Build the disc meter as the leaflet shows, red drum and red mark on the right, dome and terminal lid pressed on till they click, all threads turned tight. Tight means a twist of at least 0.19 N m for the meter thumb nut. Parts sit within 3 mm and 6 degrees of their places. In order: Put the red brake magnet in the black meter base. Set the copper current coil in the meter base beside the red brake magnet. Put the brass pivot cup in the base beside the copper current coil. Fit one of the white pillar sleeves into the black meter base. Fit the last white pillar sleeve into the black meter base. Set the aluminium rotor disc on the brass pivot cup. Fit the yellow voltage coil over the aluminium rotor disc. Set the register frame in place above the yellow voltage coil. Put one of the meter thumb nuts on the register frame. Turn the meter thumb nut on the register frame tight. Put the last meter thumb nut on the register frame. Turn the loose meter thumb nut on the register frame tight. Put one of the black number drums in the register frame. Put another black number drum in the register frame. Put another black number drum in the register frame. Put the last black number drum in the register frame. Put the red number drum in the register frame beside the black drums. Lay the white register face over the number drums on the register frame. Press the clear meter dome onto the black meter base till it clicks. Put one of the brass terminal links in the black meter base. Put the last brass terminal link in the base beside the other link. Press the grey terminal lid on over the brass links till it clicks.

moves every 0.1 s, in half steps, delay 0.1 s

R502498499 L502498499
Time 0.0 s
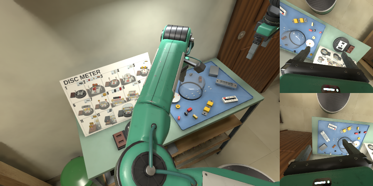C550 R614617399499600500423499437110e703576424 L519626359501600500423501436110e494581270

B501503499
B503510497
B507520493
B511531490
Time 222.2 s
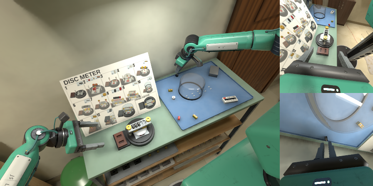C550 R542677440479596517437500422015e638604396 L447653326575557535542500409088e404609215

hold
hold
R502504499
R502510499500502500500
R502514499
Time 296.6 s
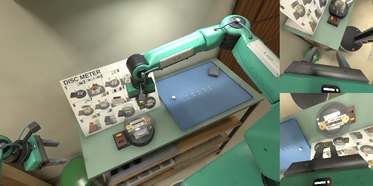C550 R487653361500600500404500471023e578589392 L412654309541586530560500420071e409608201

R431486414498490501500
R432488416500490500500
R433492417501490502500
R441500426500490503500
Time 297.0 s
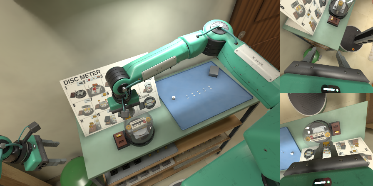C550 R471651343500600500407500464023e559587382 L412654309541586530560500420071e409608201

R455516439498492501500
R474538464
R491556487
R500566497
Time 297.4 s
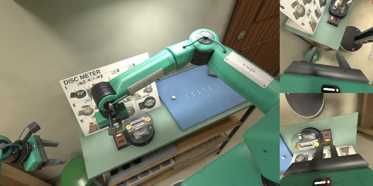C550 R463656332500600500408500460023e547590374 L412654309541586530560500420071e409608201

R504566499
R504566499
R503564497
R502556499e490526495
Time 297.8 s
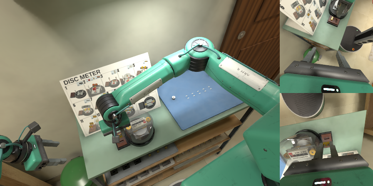C550 R463671332499600499408499460023e545598375 L412654309541586530560500420071e409608201

R503544500
R503522500
hold
hold
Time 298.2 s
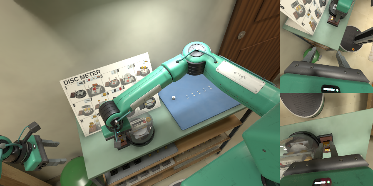C550 R462679332499600499408499460023e544602374 L412654309541586530560500420071e409609201

hold
R502502499
R502506499
R503506497
R504504499
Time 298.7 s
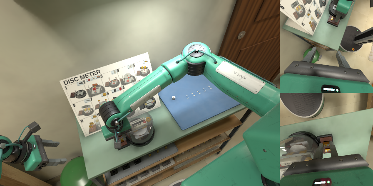C550 R462680332499600499408499460023e544603374 L412654309541586530560500420071e409609201

R504506499
R503508500
R502508499
R503508500
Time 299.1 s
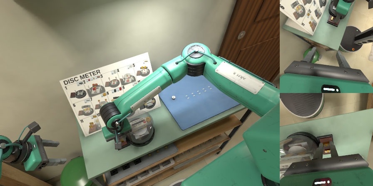C550 R462682332499600499408499460023e544604374 L412654309541586530560500420071e409609201

R503504500
hold
hold
R503498497501500502510
